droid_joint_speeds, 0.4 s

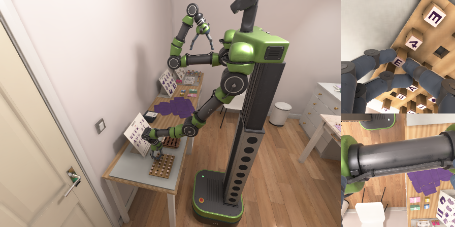R joints -2 78 129 -1 113 1, 266 -213 1587, 0 0 -100, 100 0 0, 126, tips 0 -75 146, 12 74 147, -12 74 147. L joints -5 25 48 8 -105 33, 540 195 843, 6 23 -97, -91 -39 -14, 0, tips 0 13 145, 12 -11 145, -12 10 129. Torso joints 790. Base. Camera 211 986 1831, 20 -81 -56, -98 -22 -3

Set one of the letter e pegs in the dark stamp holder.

[0.00, 0.00, 0.00, 0.00, 0.00, 0.00, 0.00, 0.000, 0.000, 0.000, 0.000, 0.000, 0.000, 0.000, 0.000, 0.000, 0.00, -0.04, 0.11, 0.00, -0.08, 0.01, 1.00, 0.000, 0.000, 0.000, 0.000, 0.000, 0.000, 0.000, 0.000, 0.000, 0.000, 0.000, 0.000, 0.000]
